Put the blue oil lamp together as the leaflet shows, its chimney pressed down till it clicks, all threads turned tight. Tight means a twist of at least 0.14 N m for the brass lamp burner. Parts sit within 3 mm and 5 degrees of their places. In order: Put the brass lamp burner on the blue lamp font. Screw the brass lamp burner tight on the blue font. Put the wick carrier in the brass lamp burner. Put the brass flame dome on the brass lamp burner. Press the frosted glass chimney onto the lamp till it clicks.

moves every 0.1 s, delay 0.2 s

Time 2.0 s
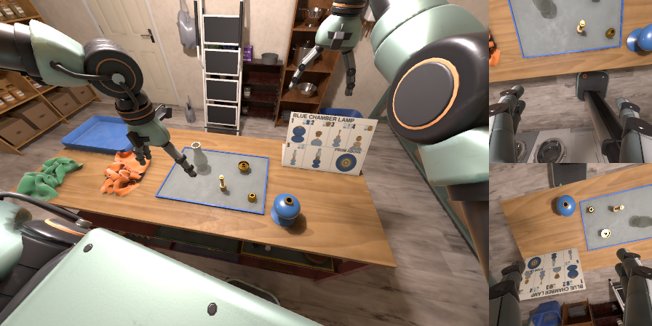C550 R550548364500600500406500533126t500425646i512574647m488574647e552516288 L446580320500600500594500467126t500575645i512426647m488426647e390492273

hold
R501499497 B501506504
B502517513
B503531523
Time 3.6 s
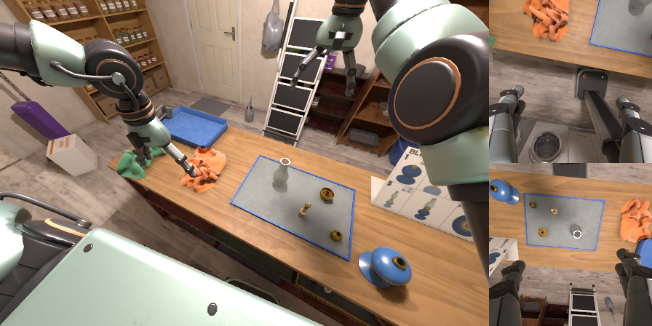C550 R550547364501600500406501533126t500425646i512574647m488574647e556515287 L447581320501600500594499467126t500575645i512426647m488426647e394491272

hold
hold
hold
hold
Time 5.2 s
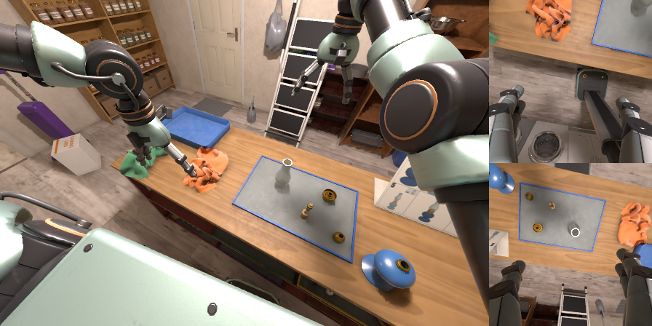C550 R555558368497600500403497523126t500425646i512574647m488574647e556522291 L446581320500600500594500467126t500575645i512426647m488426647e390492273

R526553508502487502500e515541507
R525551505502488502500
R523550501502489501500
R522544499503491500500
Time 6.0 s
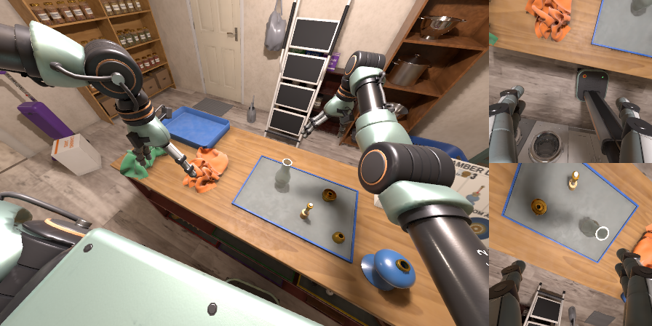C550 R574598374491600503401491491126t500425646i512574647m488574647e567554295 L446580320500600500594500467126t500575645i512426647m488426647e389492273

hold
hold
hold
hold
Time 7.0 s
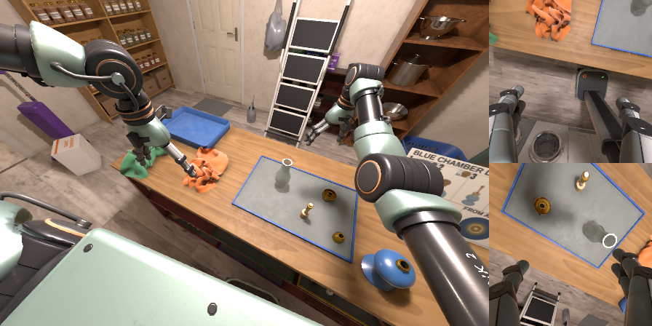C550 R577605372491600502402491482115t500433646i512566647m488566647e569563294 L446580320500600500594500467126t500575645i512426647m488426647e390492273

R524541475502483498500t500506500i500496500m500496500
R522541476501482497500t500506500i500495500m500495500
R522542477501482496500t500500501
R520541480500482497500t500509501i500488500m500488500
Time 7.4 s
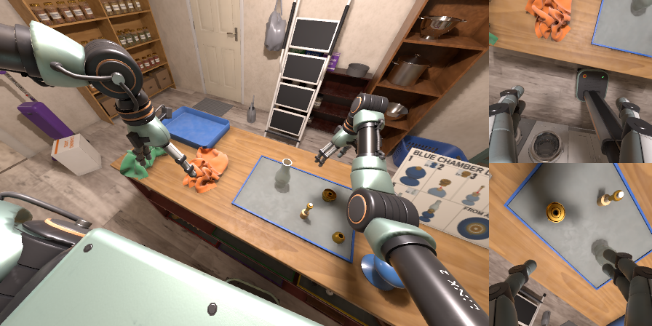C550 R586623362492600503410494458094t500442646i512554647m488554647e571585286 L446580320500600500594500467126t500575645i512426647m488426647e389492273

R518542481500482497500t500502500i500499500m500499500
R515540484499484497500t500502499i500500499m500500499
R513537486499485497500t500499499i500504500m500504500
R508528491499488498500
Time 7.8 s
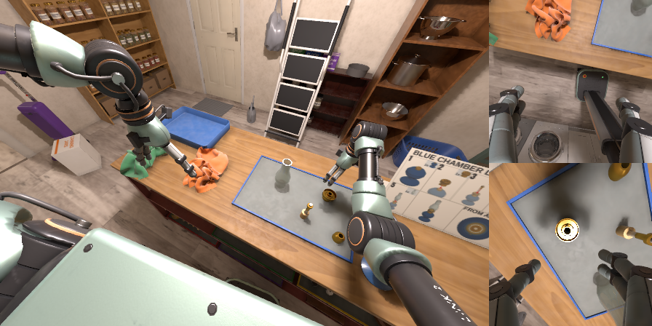C550 R595642354496600502424498434081t500449647i512547647m488547647e574597278 L446580320500600500594500467126t500575645i512426647m488426647e389492273

R504518494500492498500
R502510496500496499500
R501502498
hold
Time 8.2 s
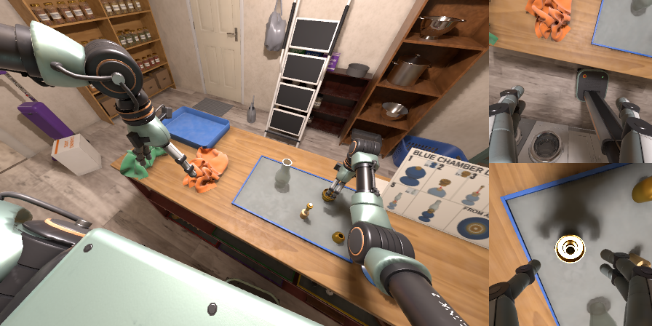C550 R599654350499600500437499422086t500448646i512551647m488551647e574601274 L446580320500600500594500467126t500575645i512426647m488426647e389492273

hold
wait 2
R500498498
hold
R500498498
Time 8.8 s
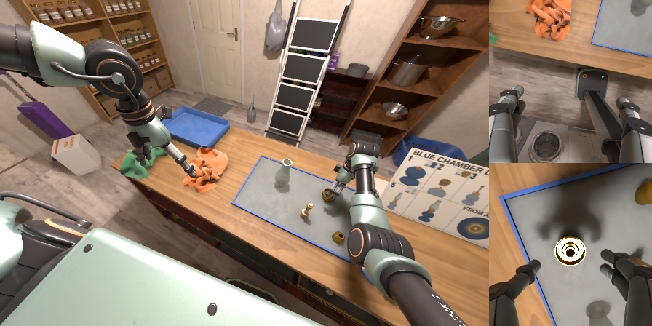C550 R600656350500600500438500421086t500448646i512551647m488551647e574601274 L446580320500600500594500467126t500575645i512426647m488426647e389492273

hold
hold
hold
R500504499t500507500i500495500m500495500
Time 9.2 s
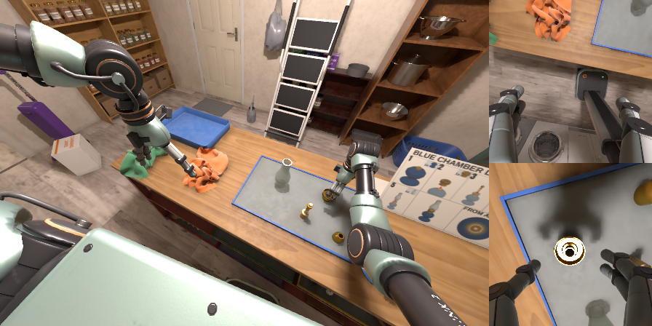C550 R599655349500600500438500421086t500448646i512551647m488551647e574601274 L446580320500600500594500467126t500575645i512426647m488426647e389492273

R500509500
R501513500
R501516500t500501500i500495500m500495500
R501517499i500495500m500495500
R500516499t500500499i500495500m500495500
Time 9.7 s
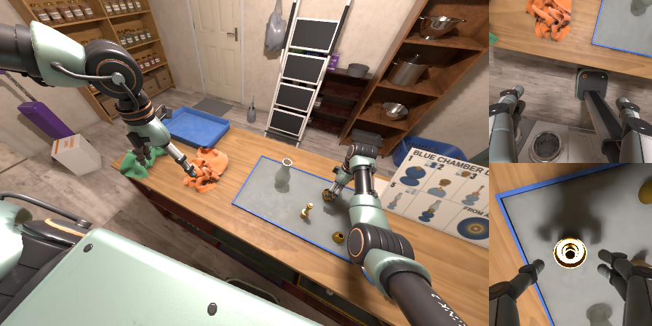C550 R600659350500600500438500421076t500454646i512547647m488547647e574601274 L446580320500600500594500467126t500575645i512426647m488426647e389492273

R500514499t500502500i500495500m500495500
R500512499t500503500i500495500m500495500
R500507499t500505500i500495500m500495500
R500504499t500505500i500495500m500495500
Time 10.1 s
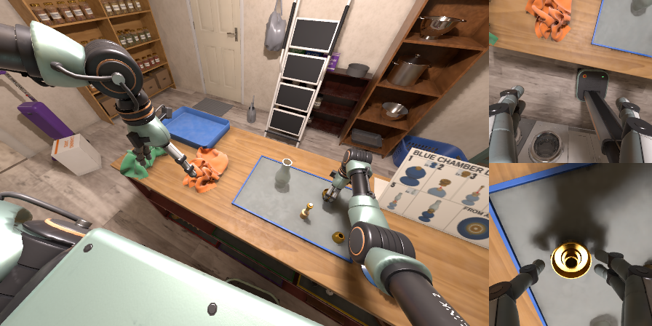C550 R600667350500600500438500421070t500454645i512542647m488542647e575600275 L446580320500600500594500467126t500575645i512426647m488426647e389492273

Rt500505500i500495500m500495500
Rt500505500i500495500m500495500
Rt500505500i500501500m500495500
Rt500505500i500502500m500495500
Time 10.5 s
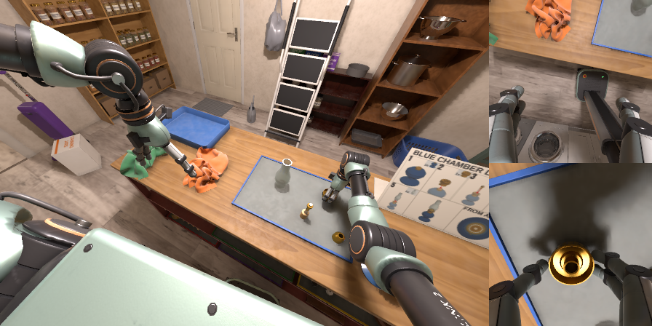C550 R600669350500600500438500421060t500460645i512537647m488536647e575600275 L446580320500600500594500467126t500575645i512426647m488426647e389492273

Rt500509499i500492499m500493499
Rt500519496i500484497m500485497
Rt500527492i500478495m500479494
hold
R500498498t500527492i500478495m500478494
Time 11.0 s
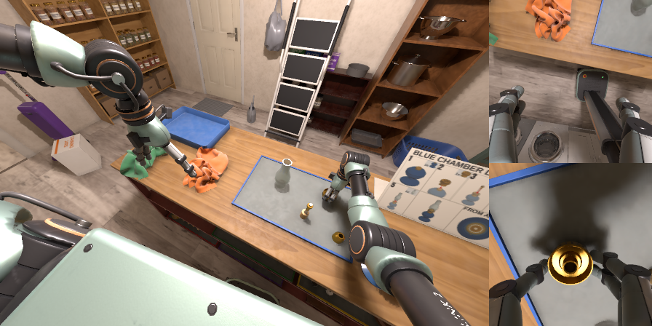C550 R600669350500600500438500421054t500463646i512535647m488534647e575600275 L446580320500600500594500467126t500575645i512426647m488426647e389492273

R500494498
R501488498
R503481493503504501500
R504475485506508503500
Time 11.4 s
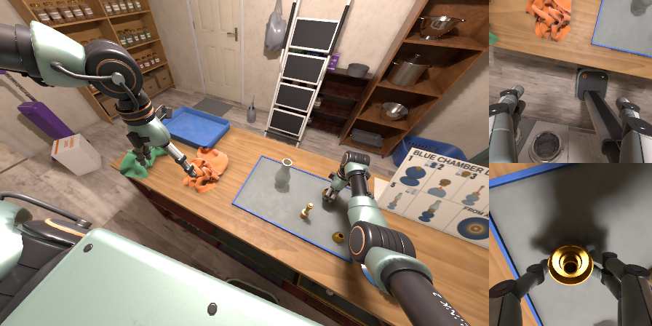C550 R600669350500600500438500421052t500464645i512534647m488533647e575600275 L446580320500600500594500467126t500575645i512426647m488426647e389492273

R505471479508509503500
R506468476509510503500
R508465472510509503500
R509464468510507502500
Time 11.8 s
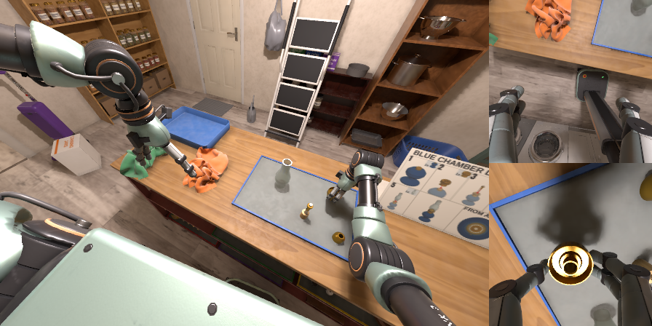C550 R601659345497600508431504428052t500464645i512534647m488533647e575609266 L446580320500600500594500467126t500575645i512426647m488426647e389492273

R510464465510505501500
R510465463509503500500
R511468461507501499500
R512470459505498498500
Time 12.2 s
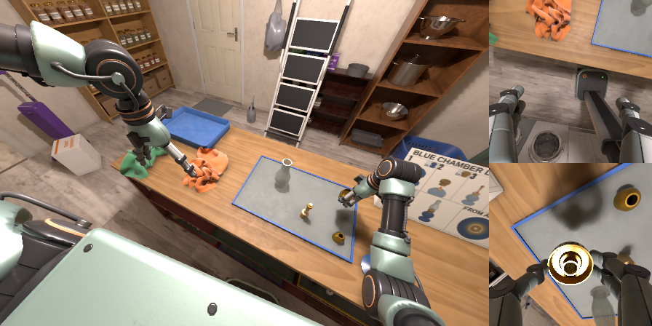C550 R605644332497597524423513437052t500464645i512534647m488533647e582617249 L446580321500600500594500467126t500575645i512426647m488426647e389492273

R512472457502495498500
R512475456500493497500
R513479456497492497500
R513481455493491497500
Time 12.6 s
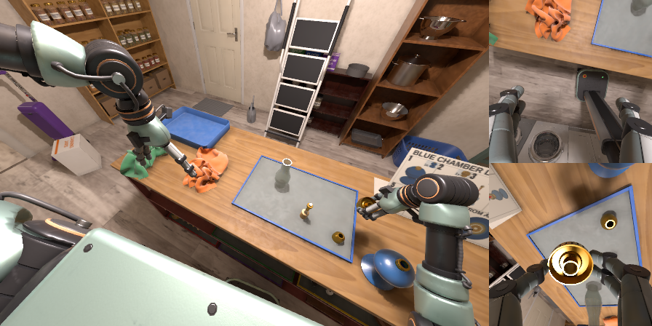C550 R609631315499595531425520437052t500464645i512534647m488533647e598616230 L446580321500600500594500467126t500575645i512426647m488426647e389492273

R513485455490490497500
R513490456488490498500
R513494459487490499500
R511498464487491500500
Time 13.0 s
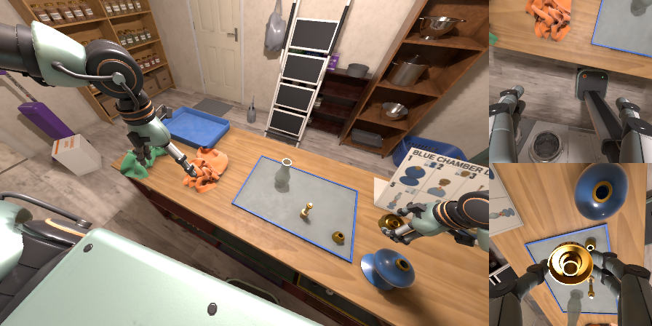C550 R614624298500597524434519427052t500464645i512534647m488533647e618600210 L446580321500600500594500467126t500575645i512426647m488426647e389492274

R509501471489494500500
R506502479492496500500
R503502487495497500500
hold
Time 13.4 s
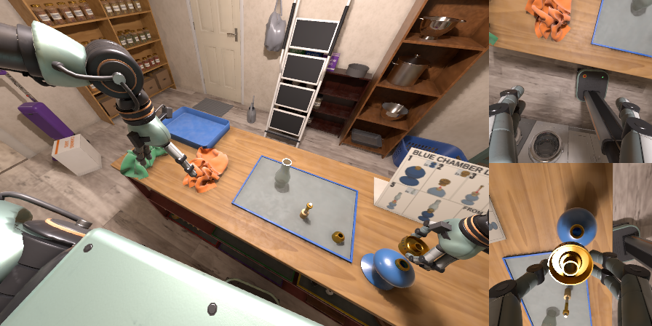C550 R619623280500600504446504416052t500464645i512534647m488533647e627581200 L446580321500600500594500467126t500575645i512426647m488426647e389492274

hold
R500500499
R503508496
R506517494
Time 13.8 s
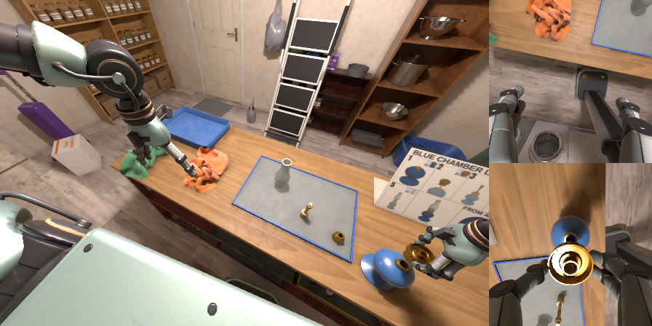C550 R620624276500600500448500414052t500464645i512534647m488533647e628578198 L446580321500600500594500467126t500575645i512426647m488426647e389492274

R506521494
R504520495
R502516497
R500511499
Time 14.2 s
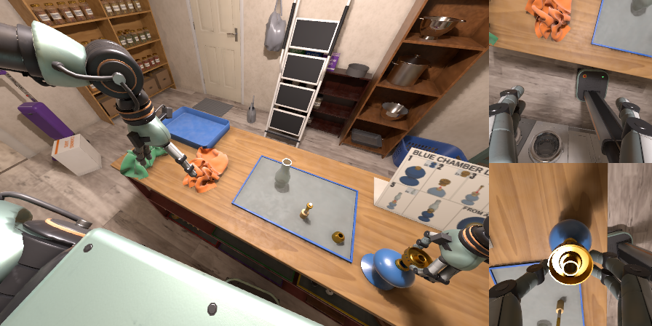C550 R622629275500600500448500415052t500464645i512534647m488533647e628576196 L446580321500600500594500467126t500575645i512426647m488426647e389492273

R499508499
R499505499
R499502499
hold
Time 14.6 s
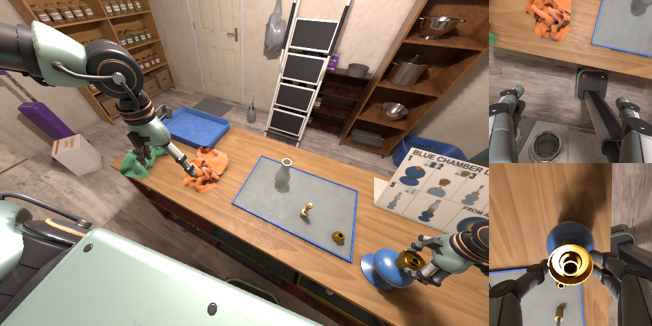C550 R623637274500600500448500415052t500464645i512534647m488533647e626581195 L446580321500600500594500467126t500575645i512426647m488426647e389492273

hold
R499499499
R499499499500501500500
R499499499500508500500
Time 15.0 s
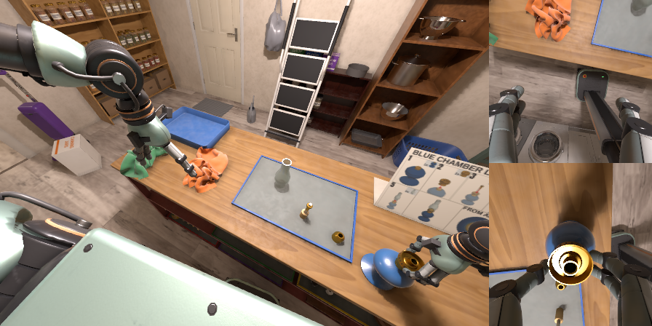C550 R623637274500600500448500415052t500464645i512534647m488533646e625582195 L446580321500600500594500467126t500575645i512426647m488426647e389492274

R499500499501516500500
R499500499501526500500
R499500499500534500500
R499501500500538500500
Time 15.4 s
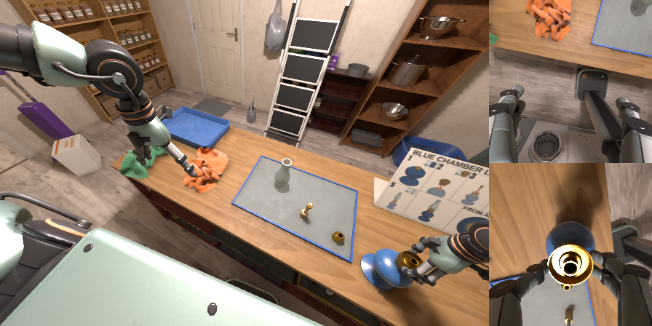C550 R623638274500600500434500425052t500464645i512533647m488533646e626581195 L446580321500600500594500467126t500575645i512426647m488426647e389492274

R499500500500538500500
R499500500500538500500
R499501500500538499500
R499500500500538499500
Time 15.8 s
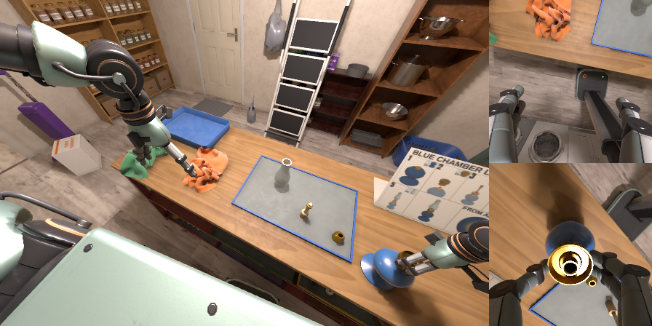C550 R623638275500600500404500472051t500464645i512533647m488533646e625582195 L446580321500600500594500467126t500575645i512426647m488426647e389492274

R499500500500537500500
R499500500500538500500
R499500500501539500500
R499501500501539500500
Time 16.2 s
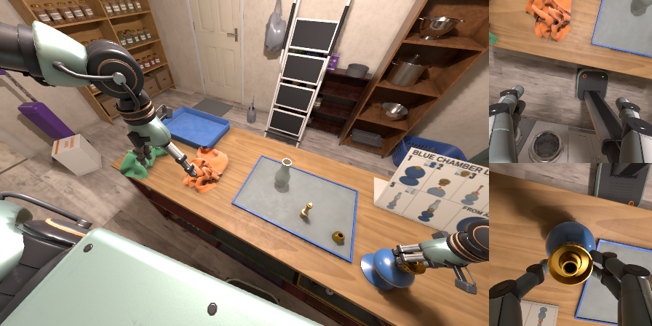C550 R623638275500600499404500529052t500464645i512533647m488532646e625584196 L446580321500600500594500467126t500575645i512426647m488426647e390492274

R499500500500538500500
R499500500500539500500
R500500500500538500500
R500500500500537500500
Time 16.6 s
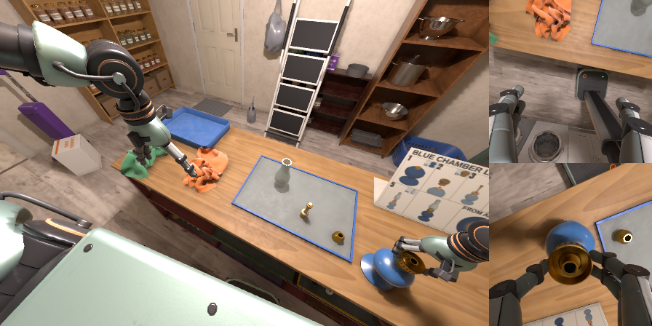C550 R623638275500600500437500577052t500464645i512533646m488532646e625583196 L446580321500600500594500467126t500575645i512426647m488426647e390492274

R499500500500538499500
R500500500500538499500
R500501500500539500500
R500501500500538500500
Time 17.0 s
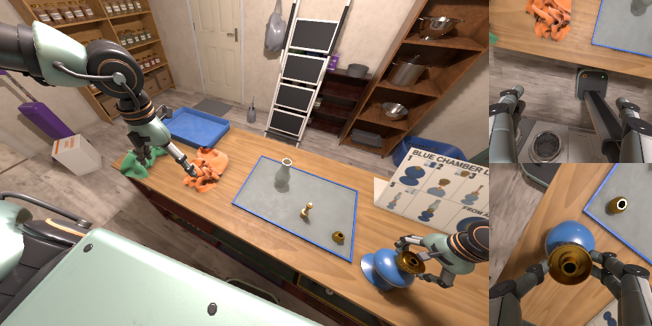C550 R624638275500600500489500599052t500464645i512533646m488532646e625583196 L446580321500600500594500467126t500575645i512426647m488426647e390492274

R500500500500537500500
R500500500500538500500
R500501500500539500500
R500501499500538500500
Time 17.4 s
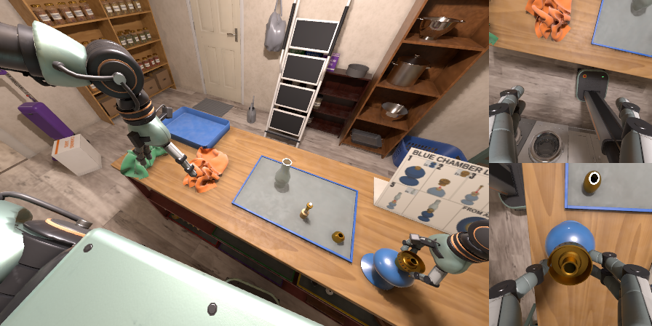C550 R624638275500600500545500589052t500464645i512533646m488532646e625583196 L446580321500600500594500467126t500575645i512426647m488426647e390492274

R500500499500538500500
R500500500500538500500
R500501500500538500500
R500500499500539500500
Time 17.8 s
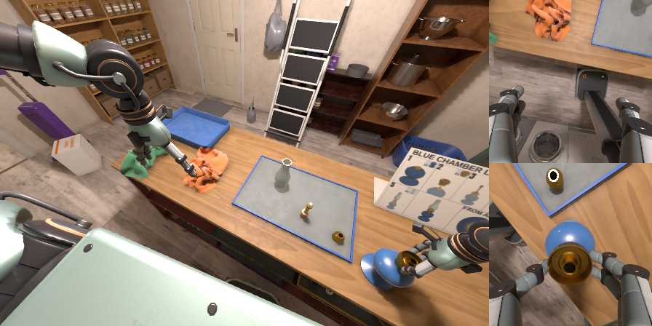C550 R624638275500600500587500550052t500464645i512533646m488532646e626582195 L446580321500600500594500467126t500575645i512426647m488426647e390492274

R500500499500538500500
R500501500500538500500
R500501500500538500500
R500500499500539500500
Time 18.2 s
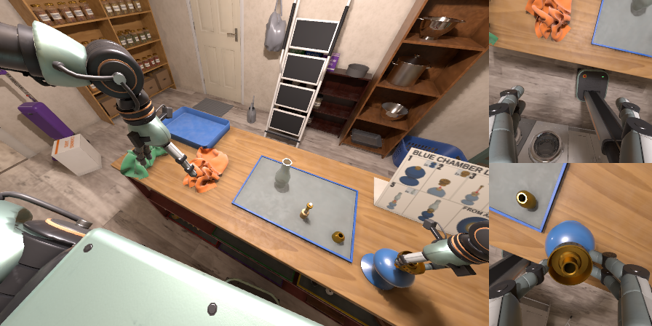C550 R624638274500600500600500494051t500464645i512533646m488532646e626582195 L446580321500600500594500467126t500575645i512426647m488426647e390492274

R500500500500538500500
R500501500500538500500
R500501499501538499500
R500500499501538499500
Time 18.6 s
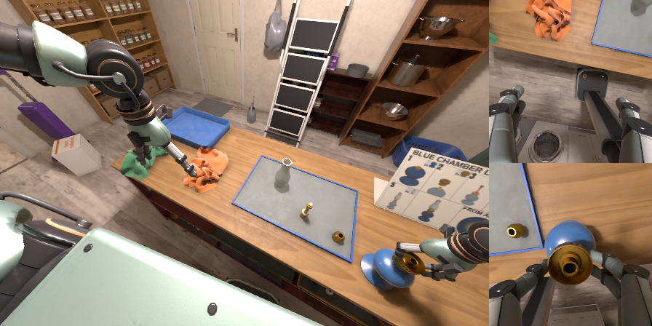C550 R623638274500600499580500440051t500464645i512533646m488532646e626582195 L446580321500600500594500467126t500575645i512426647m488426647e390492274

R500500500500538500500
R500500500500528501500
R500500499500513500500
hold
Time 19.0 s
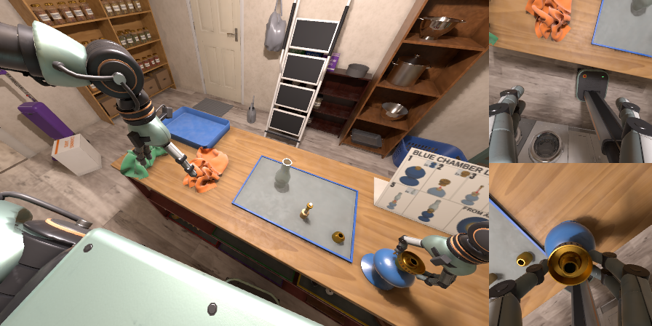C550 R623638274500600500535500406051t500464645i512533646m488532646e626582195 L446580321500600500594500467126t500575645i512426647m488426647e390492274

hold
R500499499t500520495i500485497m500485497
R500498500500498500500t500506499i500496499m500496499
R500498500500494500500t500499500i500501500m500501500
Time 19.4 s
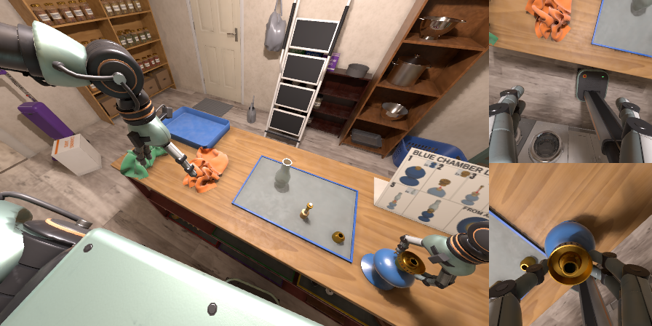C550 R623638274500600500530500404052t500464645i512533646m488532646e626582195 L446580321500600500594500467126t500575645i512426647m488426647e390492274

R500498499501487500500t500498500i500502500m500502500
R501499499501470500500t500496500i500502500m500502500
R501499499500454500500t500496500i500505500m500504500
R500499499500446500500t500496500m500506500
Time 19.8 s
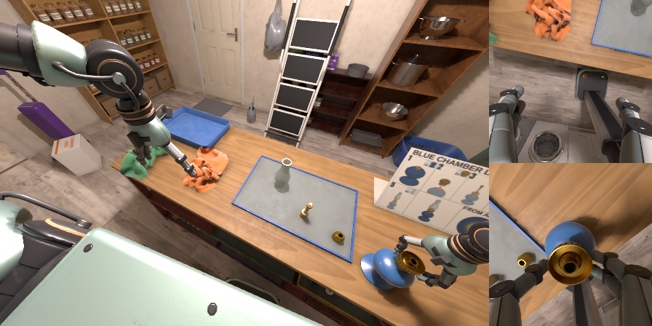C550 R623638274500600500544500410057t500461645i512535647m488535646e626581195 L446580321500600500594500467126t500575645i512426647m488426647e390492274

R500499499500446500500t500499500m500504500
R500499499500445500500
R500499500500445500500
R499499500500446500500
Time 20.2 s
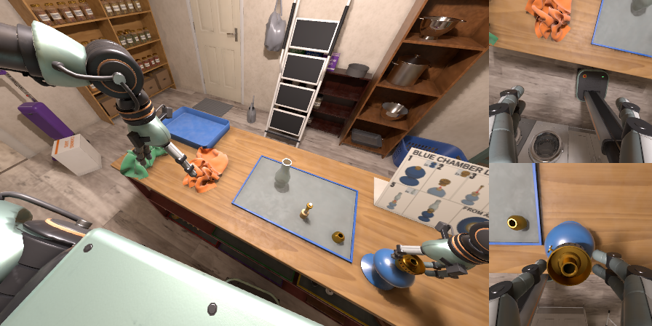C550 R624638274500600500595500470065t500458645i512539647m488540646e626580195 L446580321500600500594500467126t500575645i512426647m488426647e390492274

R499499500500446500500
R500499500500446500500
R500499499500446500500
R499499499500445500500
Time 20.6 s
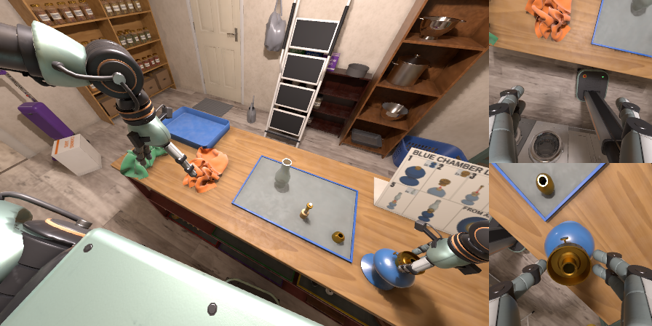C550 R624638275500600500591500541064t500458645i512540647m488540646e626582195 L446580321500600500594500467126t500575645i512426647m488426647e390492274

R499499499500446500500
R499499500500445500500
R499499500500446500500
R499499499500447500500
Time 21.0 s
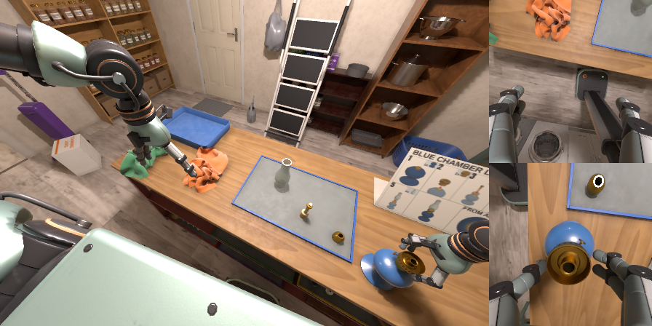C550 R624638275500600500520500598064t500458645i512540647m488540646e625583195 L446580321500600500594500467126t500575645i512426647m488426647e390492274

R499499499500446500500
R498499499500445500500
R498499499500445500500
R499499499500446500500
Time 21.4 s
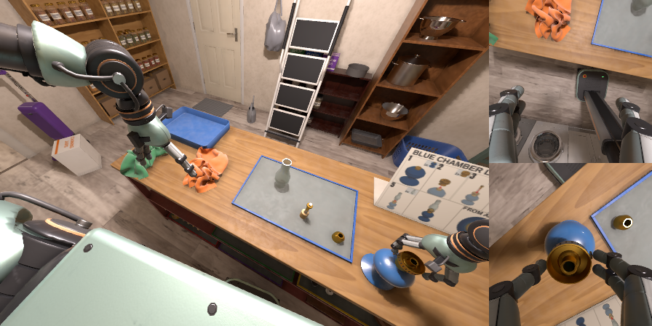C550 R623638275500600500442500581064t500458645i512540647m488540646e625584196 L446580321500600500594500467126t500575645i512426647m488426647e390492273

R499499499500446500500
R499499498500445500500
R499499498500445500500
R499499498500445500500
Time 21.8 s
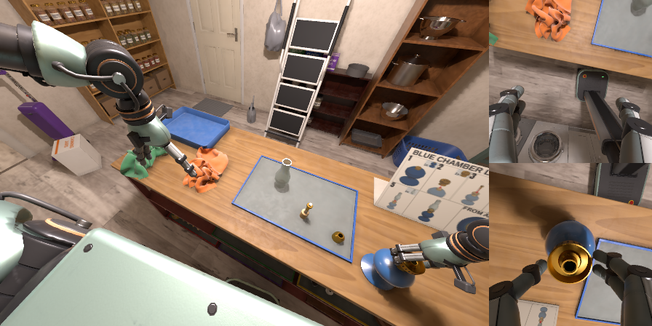C550 R623638275500600500401500513064t500458645i512540647m488540646e625584196 L446580321500600500594500467126t500575645i512426647m488426647e390492274

R499499498500445500500
R499499498500446500500
R500499498500446500500
R500499498500445500500
